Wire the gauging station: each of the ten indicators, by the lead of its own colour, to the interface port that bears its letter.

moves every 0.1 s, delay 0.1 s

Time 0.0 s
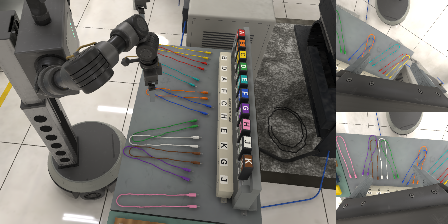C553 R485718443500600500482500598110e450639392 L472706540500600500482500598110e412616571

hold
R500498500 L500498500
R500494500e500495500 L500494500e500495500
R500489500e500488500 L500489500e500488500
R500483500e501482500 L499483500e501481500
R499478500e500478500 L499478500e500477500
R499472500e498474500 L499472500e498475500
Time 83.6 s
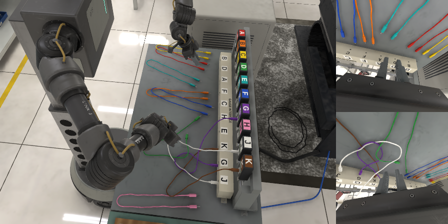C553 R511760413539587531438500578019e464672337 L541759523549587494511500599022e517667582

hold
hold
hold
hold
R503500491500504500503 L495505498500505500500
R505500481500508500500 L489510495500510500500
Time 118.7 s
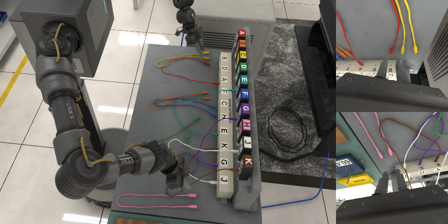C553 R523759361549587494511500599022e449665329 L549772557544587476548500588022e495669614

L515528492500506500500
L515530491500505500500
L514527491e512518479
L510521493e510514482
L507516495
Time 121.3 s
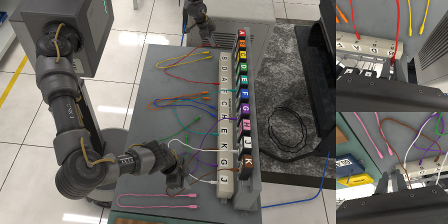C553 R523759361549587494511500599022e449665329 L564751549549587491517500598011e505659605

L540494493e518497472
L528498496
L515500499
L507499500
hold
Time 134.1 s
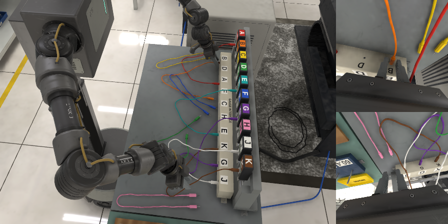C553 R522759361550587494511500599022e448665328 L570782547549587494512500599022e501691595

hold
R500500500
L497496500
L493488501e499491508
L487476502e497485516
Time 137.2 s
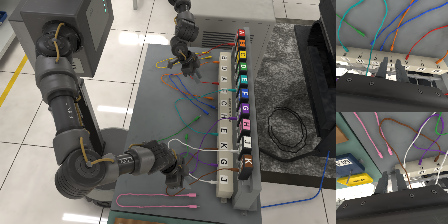C553 R523759361549587494511500599022e449665328 L541760493548587488525500597022e516688562

L515527496
L520534495500501500500
L523540495e494513497
L524541495e495511492
L522538495499501499500e496510489
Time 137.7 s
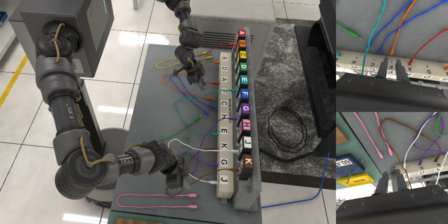C553 R523759361549587494511500599022e449665328 L548773491548587488525499597022e514694561

L519535495e496511487
L515527496
L512520497
L506511498
hold
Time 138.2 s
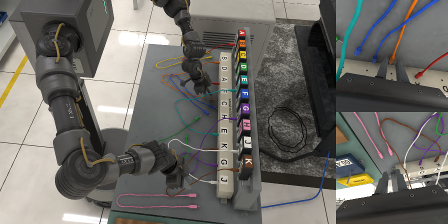C553 R523759361549587494511500599022e449665328 L557788489548587487526500597022e512698555

hold
L500500500500500500478
L500500500
hold
hold
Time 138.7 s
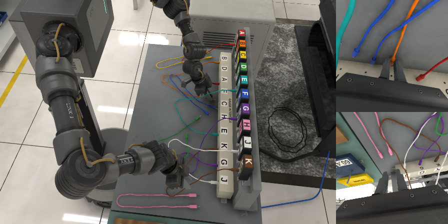C553 R523759361550587494511500599022e449665328 L557789489548587487526500597011e512699555

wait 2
L495492502500501500500
L490482503500502500500
L483469505500503500500e505486519
L478460506500504500500e506483521
L474454507500505500500e506481521
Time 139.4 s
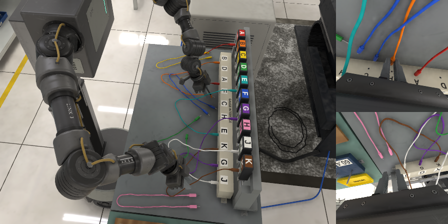C553 R523759361549587494511500599022e449665328 L554783490548587486528500596011e513696559

L473452507500505500500e506481518
L474451509501504500500e508479514
L478453514501503500500e508476512
L491459527501499501500
L504468541501494501500
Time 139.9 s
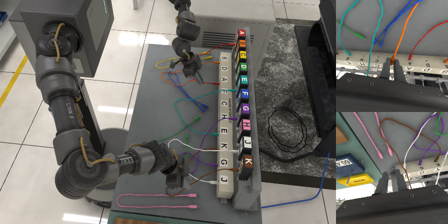C553 R523759361549587494511500599022e449665329 L542761494547586482535500594011e516687568

L516477552500490501500
L522483556500488501500
L526486556500488501500
L529487552501489501500e490483534
L538491540501491501500e494485523
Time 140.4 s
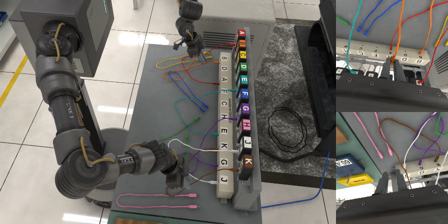C553 R523759362550587494511500599022e449665329 L548750516548587489522500598011e513678584

L546497525500494501500e499489508
L552502510500496500500
L551505500
L540505496
L527502496
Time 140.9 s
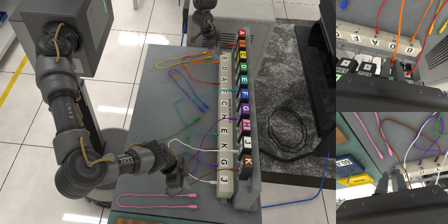C553 R523759361549587494511500599022e448665328 L569748528547588495512500599011e513673587

L513500497
L506499498
hold
L501500500
hold
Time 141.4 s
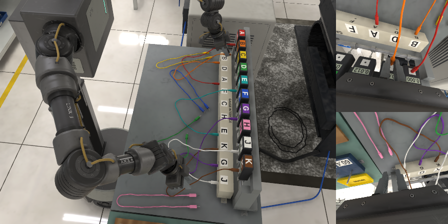C553 R523759361550587494511500599022e449665329 L577749527548588495512500599011e515674584

hold
L500500500
hold
hold
L505500499
L511499499500501499500
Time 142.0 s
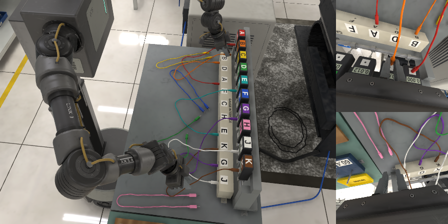C553 R523759361550587494511500599022e449665329 L577749527548588495512500599011e515674584

L515499498
L516499498
L516499498
L516498498
L515498498
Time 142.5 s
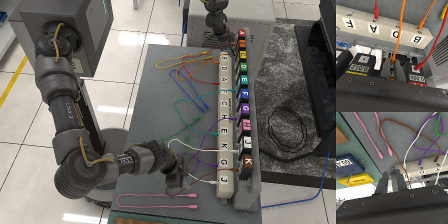C553 R522759362550587494511500599022e449665329 L583749526547588494513500599011e516674580

hold
L511498499
L511498499499499497500
hold
L508498499
L502498500
L500498500499499497511
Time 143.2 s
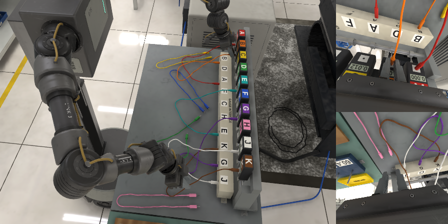C553 R522759362550587494511500599022e449665329 L583749526546588494513500599011e517674579

hold
L499499500500500499500
hold
hold
hold
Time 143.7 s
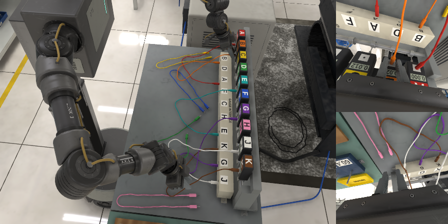C553 R523759361550587494511500599022e449665328 L583749526548587494512500599022e516674580

hold
hold
hold
L495493500e500493505
L488487501
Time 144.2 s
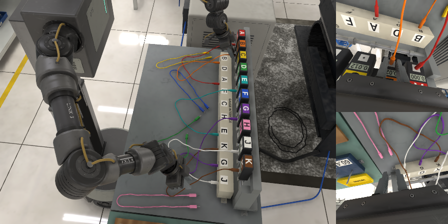C553 R523759361549587494511500599022e449665329 L583749526549587494512500599022e516674581

L474486503
L461492504500501500500
L452499500500504500500
L452505494500508500500
L460510484500514500500e492508511
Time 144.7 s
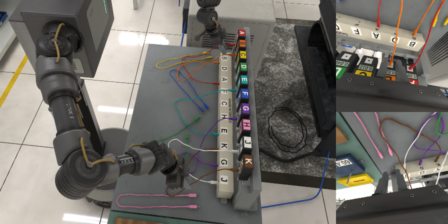C553 R523759361549587494511500599022e449665329 L570744527549587493514500599022e513672588

L471511478500517500500e495507506
L480511473500519501500e498507500
L484510473500520501500e499507498
L486510473500520500500
L485511473499520500500
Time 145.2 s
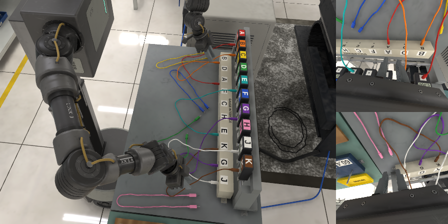C553 R523759361550587494511500599022e449665329 L556749517545587481540500592022e511676590

L486510473499520500500
L485510473500520500500
L486510474500520500500
L485510473500520500500
L486510474499519500500
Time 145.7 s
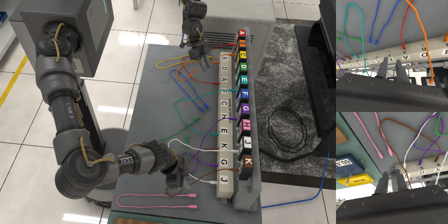C553 R523759361549587494511500599022e449665329 L549754504536587467568500574022e511680587

L485509475499519499500e503505489
L487508480500516500500
L491505485500512500500
L495503491500507500500
L497502495
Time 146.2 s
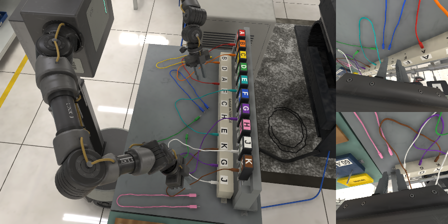C553 R523759361549587494511500599022e449665329 L543758493526587458585500552022e513682582

L498501498
L499501499500501500500
hold
L500500500
hold
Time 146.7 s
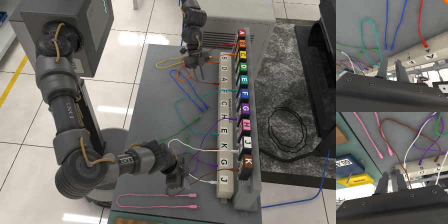C553 R523759361550587494511500599022e449665329 L542759492525587457587500549022e513683581

hold
L502507497
L504517492
L507529486
L510536481
L512541479e499522471
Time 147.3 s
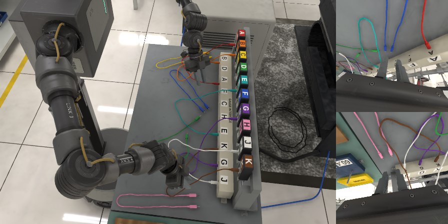C553 R522759362550587494511500599022e449665329 L544764489524587457587500549022e513687578

L513542479e498522469
L512540480e497521469
L510536482e496519471
L508528486e496515475
L506521490e496511481
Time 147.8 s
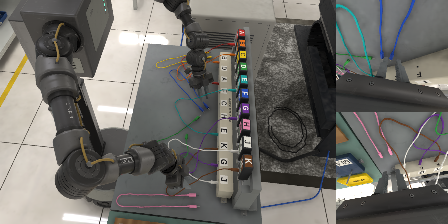C553 R523759361549587494511500599022e449665328 L549784479524587457587500549022e512697563

L504511495e498506490
L501505498e499502496
L500500500499500500500
L500499500499500500478
hold
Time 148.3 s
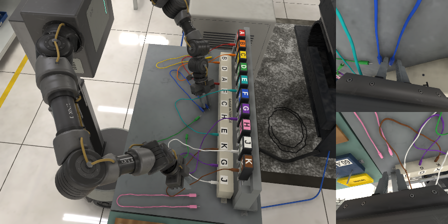C553 R523759361550587494511500599022e449665328 L551789477524587456587500549022e511700558

L500500500
hold
hold
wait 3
L497492504
L495483509
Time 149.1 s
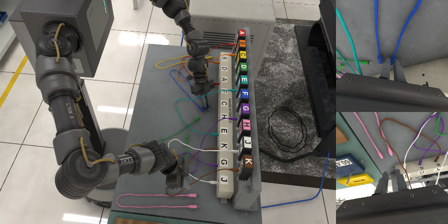C553 R523759361549587494511500599022e449665329 L551789477524586456587500549011e511700558

L492469515
L489461520
L487454523e505474536
L486452524e504471535
L486452524e503470533
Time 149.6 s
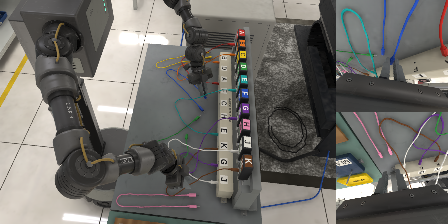C553 R523759361550587494511500599022e449665329 L547775484525586456587500549011e512693571

L487453523500499501500
L488462519500493501500
L491471513500487501500
L493484506501482501500
L497494500501481500500
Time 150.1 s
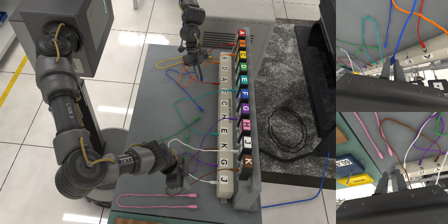C553 R523759361550587494511500599022e449665329 L541755494528586458583501556011e512682583

L498500497501480500500
L498502496501479501500
L497502497501479501500
L497502497501479501500e509501472
L498504498500479500500
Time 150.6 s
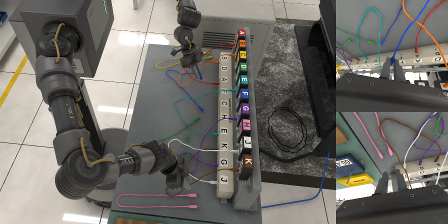C553 R523759361549587494511500599022e449665329 L540754493539587470560500580011e515683575

L501508497500479500500
L507519497501480501500
L515530497501481501500e499515474
L522542498500482500500e495520479
L526547498500484499500e493522482
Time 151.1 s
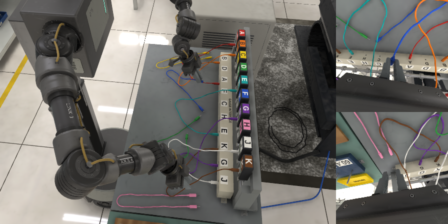C553 R523759361550587494511500599022e449665329 L542761491545588486530500595011e517687562

L527548498500487500500e492522482
L527542497500491500500e493517482
L523528498e496509487
L519515498499498499500e499503492
L512506499
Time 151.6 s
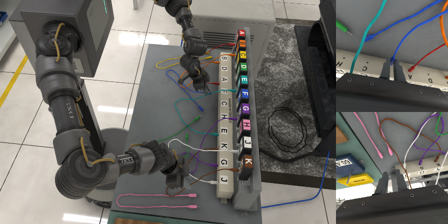C553 R523759361550587494511500599022e449665329 L554781490547588495511500599011e514695553

L507502500
hold
L501500500
hold
hold
hold
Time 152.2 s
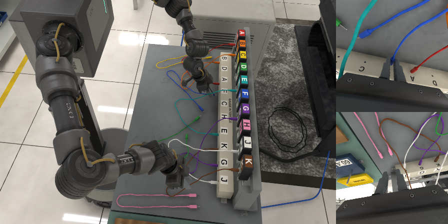C553 R523759361549587494511500599022e449665329 L557782490548588494511500599011e514695552

L505500499500501499500
L511500498501501498500
L516499498
L517499498
L518498498
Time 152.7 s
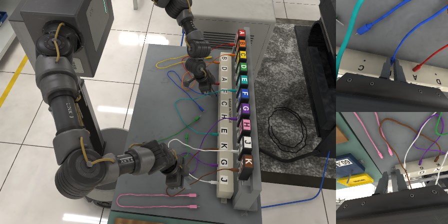C553 R523759361550587494511500599022e449665329 L561783489549587495512499599011e514695551

L518498498
L517499498499500498500
hold
hold
hold
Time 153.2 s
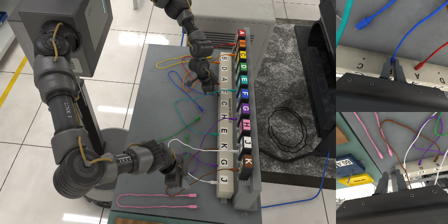C553 R522758362550587494511500599022e449665329 L563782489547588495512499599011e514694548

L506499499
L501499500499499497511
L500499500
hold
hold
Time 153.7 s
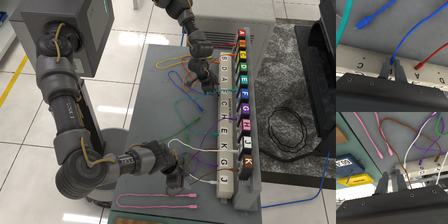C553 R523759361549587494511500599022e449665328 L564782489549587495512500599021e514695550

hold
hold
hold
hold
R501501507500495500500 L496493501500501500500
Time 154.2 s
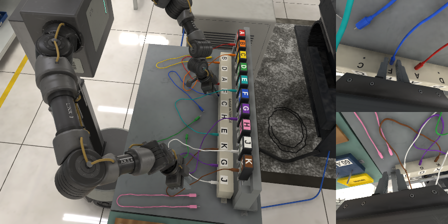C553 R523759361550587494511500599022e449665329 L563782489549587495512500599022e514695550

R501501514500490500500 L490484501500502500500e504491509
R501502522500484500500 L483471502500504500500e506486514
R501503525500481500500 L479463502500505500500e507484516
R501504527501479500500 L476457503500505500500e506484517
R501504528500479500500 L475456504500505500500e506483514
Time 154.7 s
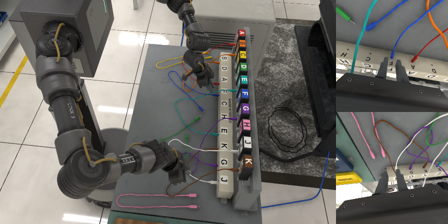C553 R523760370550587505490500599022e450665329 L557771490549587492517500599022e516691555

R501503527500479499500 L475457511500505500500e505482516
R500503527500479500500 L478463521501504500500e504483521
R501503527501479500500 L485477537501501500500e499487533
R501503528500479500500 L493492550e491493546
R501503528500479500500 L498502559500497501500e485496556
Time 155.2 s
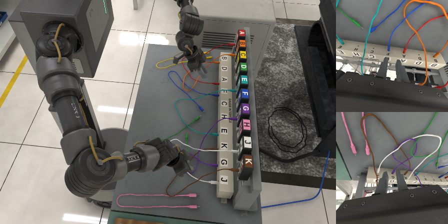C553 R524762382545587522456500590022e454667331 L547755499549586489522499597022e518683565

R501503528500479500500 L499505560500497501500
R500503527500480500500 L499505559500497500500
R499503526500479500500 L498504558500497500500
R499503526500479500500e520500511 L498504558
R500503526500479500500e520499511 L499504558500497500500
